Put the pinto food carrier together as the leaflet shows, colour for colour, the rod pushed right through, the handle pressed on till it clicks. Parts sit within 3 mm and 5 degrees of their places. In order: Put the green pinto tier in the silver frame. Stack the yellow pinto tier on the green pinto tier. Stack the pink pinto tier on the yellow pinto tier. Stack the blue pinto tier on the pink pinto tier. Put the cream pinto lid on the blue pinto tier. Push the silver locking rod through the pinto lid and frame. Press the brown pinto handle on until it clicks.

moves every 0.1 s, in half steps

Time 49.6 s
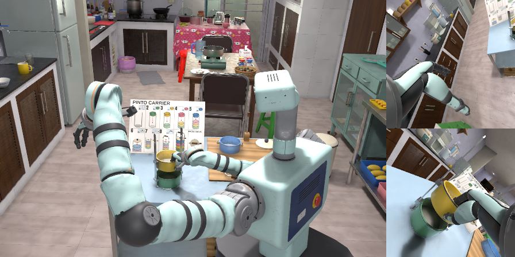C525 R485716598482594528449466579000t513535604i519546605m505546605e579699571 L437614457500600500575501434081t513510603i518411604m503410605e479615388

R504552500
R504530500t506527486i498485493m499485491
R504512500t502510496i499495498m500495497
R503500501500500500500t500499500i502500500m500501500
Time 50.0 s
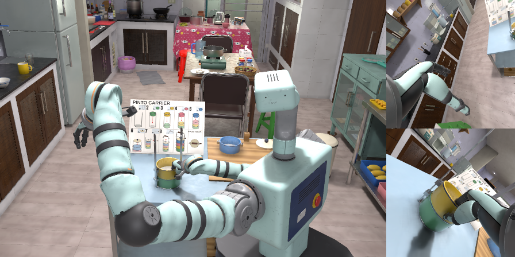C525 R486724598482594528449466579000t513534604i515546605m505546605e581701570 L437614457500600500575501434081t513510603i518411604m503410605e479615388

Rt500499500i503501500m500501500
Rt500498500i501502500m500501500
Rt500498500i500502500m500502500
Rt500494500i501506500m500505500
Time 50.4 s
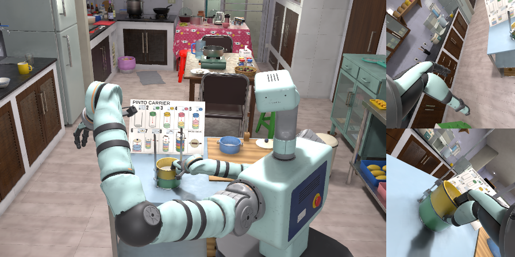C525 R486724598482594528449466579004t512531604i518548605m505548606e580701570 L437614457499600500575501434081t513510603i518411604m503410605e479615388

Rt500487499i501511500m500510499
Rt500490500i501508500
hold
Rm500502500
hold
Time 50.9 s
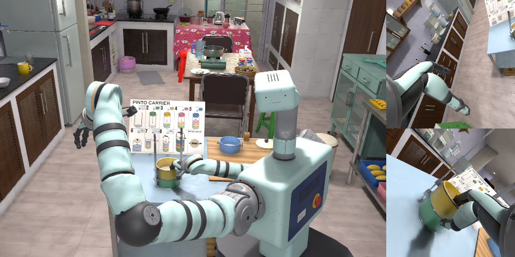C525 R486724598482594528449466579025t512520604i520557605m505558605e580701570 L437614457499600500575501434081t513510603i518411604m503410605e479615388

hold
hold
R503470501
R504442500
R507432493
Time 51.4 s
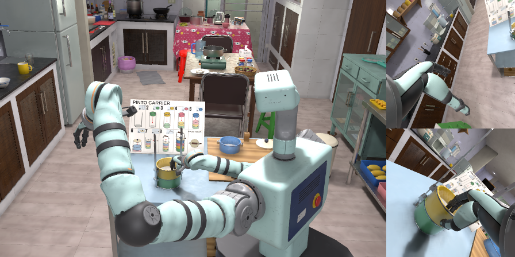C525 R486717598482594528449466579025t512520604i520557605m505558605e580700571 L437614457500600500575501434081t513510603i518411604m503410605e479615388

R514434484e491496501
R527440464
R537444447
R537438447
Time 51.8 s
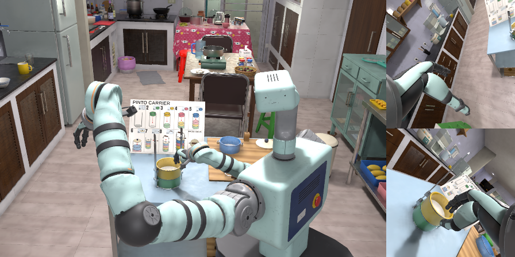C525 R492704589481594528448466579025t512520604i520557605m505558605e579702568 L437614457500600500575500434081t513510603i518411604m503410605e479615388

R531428456
R519420474e466488488
R509418492e463468517
R503446501e474472519
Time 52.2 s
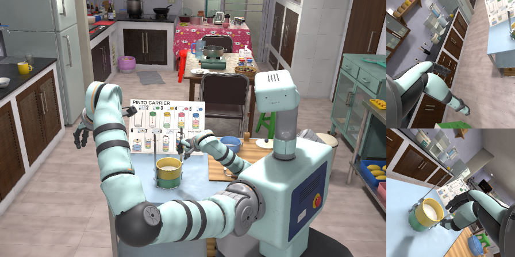C525 R495688585481594528449466579025t512520604i520557605m505558605e574701565 L437614457500600500575501434081t513510603i518411604m503410605e479615388

R503480501
hold
hold
hold
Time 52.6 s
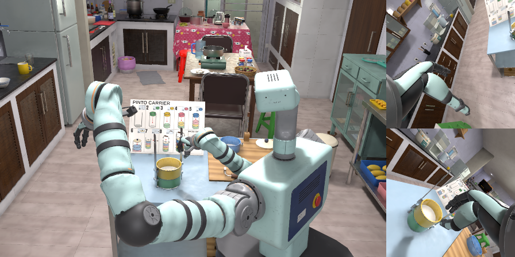C525 R495687585482594528449466579025t512520604i520557605m505558605e572699566 L437614457499600500575501434081t513510603i518411604m503410605e479615388

R506506506497498499500
R519524521490498499500e523512502
R539546542478496500500e547526498
R563566561471494500500e573536498
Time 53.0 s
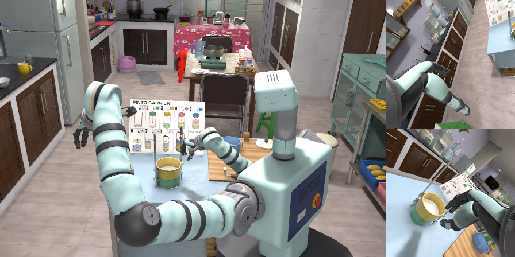C525 R500695591482597517446476581025t512520604i520557605m505558605e578702566 L437614457500600500575501434081t513510603i518411604m503410605e479615388

R590578580468496506500e598542494
R620582594470498512500e623544485
R653574601479500519500e644536476
R684552605491506523500e660524463
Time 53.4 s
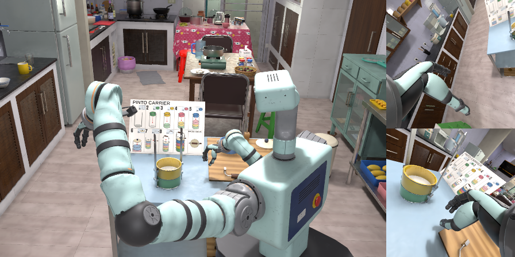C525 R529712611471596498447486584025t512520604i520557605m505558605e604711563 L437614457500600500575501434081t513510603i518411604m503410605e479615388

R712526603505510523500e668506454
R728504584517510515500e666490443
R730494547522502500500e654476432
R713486512523496488500e634464428
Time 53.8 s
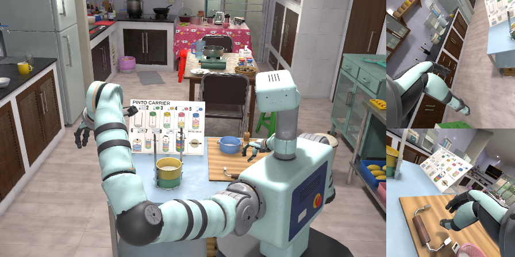C525 R577713626465593510451472583025t512520604i520557605m505558605e640709551 L438614457499600500575501434081t513510603i518411604m503410605e479615388

R686472494522494483500e616454430
R656458487522492483500e596448438
R621454484521492484500
R587460487516494485500
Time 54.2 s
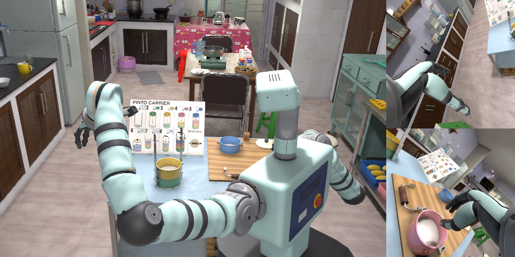C525 R609704623475594524443465575025t512520604i520557605m505558605e662699537 L438614457499600500575501434081t513510603i518411604m503410605e479615388

R553472490510494489500
R523486495504496495500
hold
R500498500
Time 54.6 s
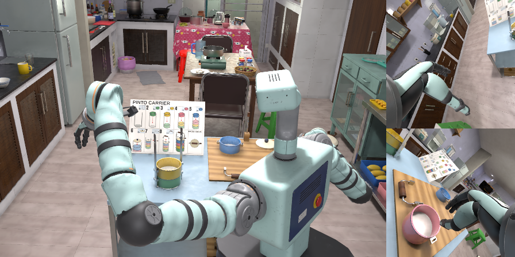C525 R614701622478594527440465572025t512520604i520557605m505558605e666695534 L438614457499600500575501434081t513510603i518411604m503410605e479615388

hold
hold
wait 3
R498500501
hold
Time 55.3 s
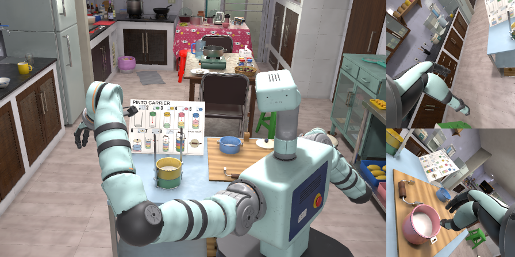C525 R614701623478594527440465572025t512520604i520557605m505558605e666695534 L438614457499600500575501434081t513510603i518411604m503410605e479615388

hold
hold
R499532498i500501500m500501500
R496566498
R497572499
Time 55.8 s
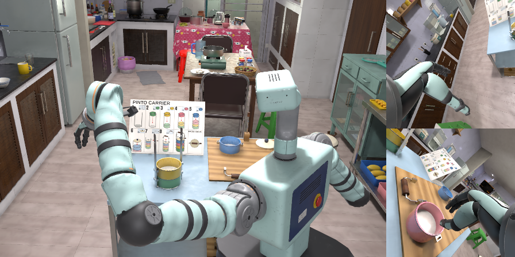C525 R613709622478594527440465572026t512520604i520558605m505559605e663699531 L438614457499600500575501434081t513510603i518411604m503410605e479615388

R499564498
R499558498
R502550499
R502528499e482516490
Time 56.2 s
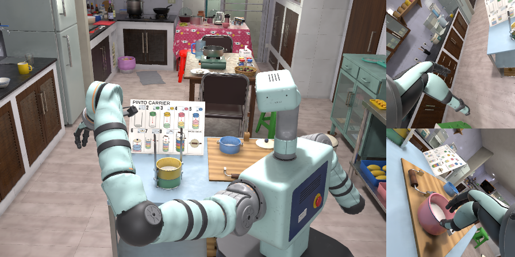C525 R613722622478594527440465572026t512520604i520558605m505559605e658703527 L438614457499600500575501434081t513510603i518411604m503410605e479615388

Re489510498
R500498500
hold
R500500500
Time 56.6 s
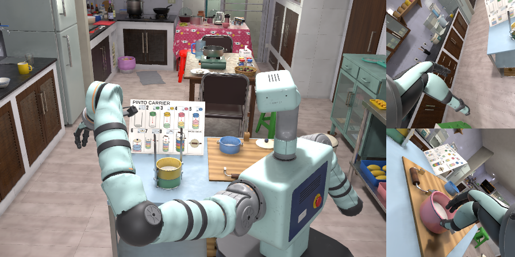C525 R613723622478594527440465572026t512520604i520558605m505559605e657705527 L438614457499600500575501434081t513510603i518411604m503410605e479615389

R503518501
R504538502
R501548502
R500546500
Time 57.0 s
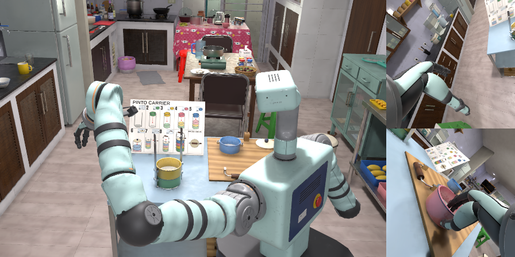C525 R613732623478594527440465572026t512520604i520558605m505559605e654707526 L438614457499600500575501434081t513510603i518411604m503410605e479615389

R502528499
hold
hold
Rt500503500i500498500m500498500
Rt500505500i500496500m500496500
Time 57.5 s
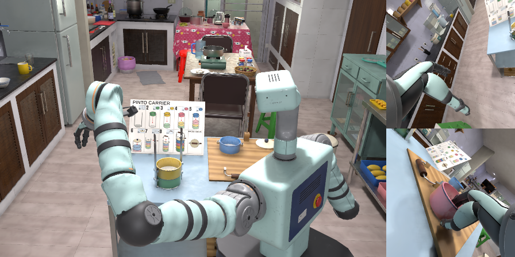C525 R613735622478594527440465572024t512521604i520557605m505558605e653707525 L438614457499600500575501434081t513510603i518411604m503410605e479615389

Rt500505500m500496500
Rt500505500i500496500m500496500
Rt500504500i500496500m500496500
Rt500504500i500496500m500496500
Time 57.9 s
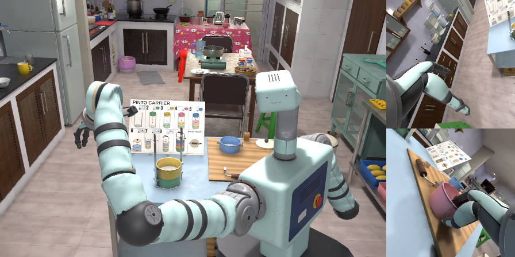C525 R613735622478594527440465572013t512527604i520553605m505553605e653707525 L438614457499600500575501434081t513510603i518411604m503410605e479615389

Rt500504500i500495500m500496500
Rt500504500i500495500m500496500
Rt500499500i500495500m500495500
Rt500499500i500495500m500495500
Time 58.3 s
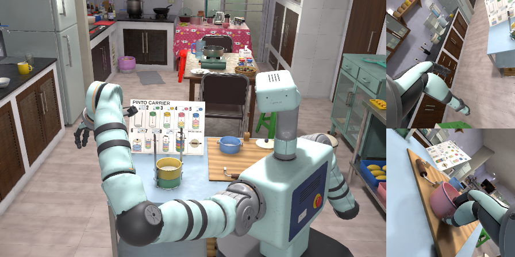C525 R613735622478594527440465572006t512529605i520547605m505548605e653707525 L438614457499600500575501434081t513510603i518411604m503410605e479615389

Ri500495500m500495500
Ri500495500m500495500
Rt501505499i500498499m500499499
Rt502519493i498492496m499494496
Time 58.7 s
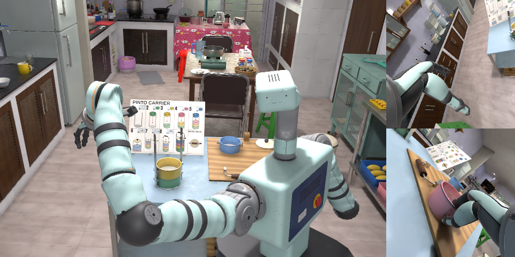C525 R613735622478594527440465572004t512528605i520544606m505544605e653707525 L438614457499600500575501434081t513510603i518411604m503410605e479615389

Rt504532484i496485492m499489492
R500498500t506537478i496485490m499485490
R500494500t508535479i497488492m499483489
R500480500t507534480i497484491m500482489
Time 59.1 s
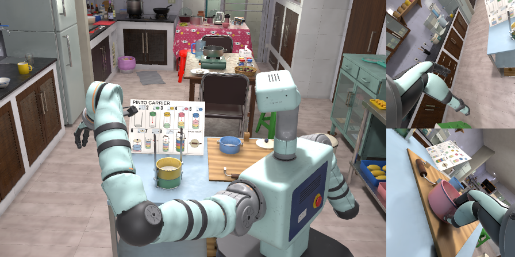C525 R613734623478594527440465572000t512533603i519543605m505545604e653707525 L438614457499600500575501434081t513510603i518411604m503410605e479615389

R502464499t506532482
R502446499
R502430499e519484511
R502424499
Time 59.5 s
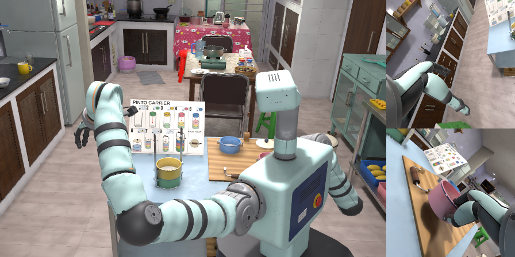C525 R613724622478594527440466572000t512533603i519543605m505544605e657704527 L438614457499600500575501434081t513510603i518411604m503410605e479615389

R500428500
R500456500
R500484500
hold
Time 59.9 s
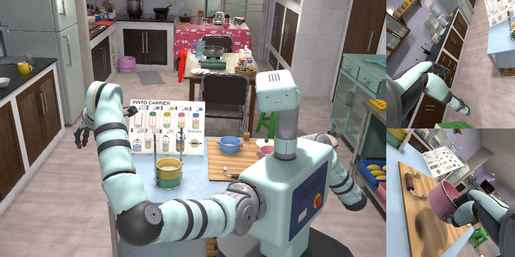C525 R613715623478594526440466572000t512533603i519543605m505544605e661701529 L438614457499600500575501434081t513510603i518411604m503410605e479615388

hold
R483482496
R462466493503498501500
R439448490503494501500
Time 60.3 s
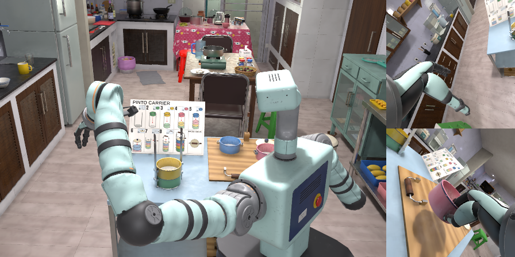C525 R607710622478594527439465571000t512533603i519543605m505544605e661701531 L438614457499600500575501434081t513510603i518411604m503410605e479615388

R421436489501490502500e494496554
R414432489500490500500e489494567
R411432488500490500500m498481487
R413430487501490502500
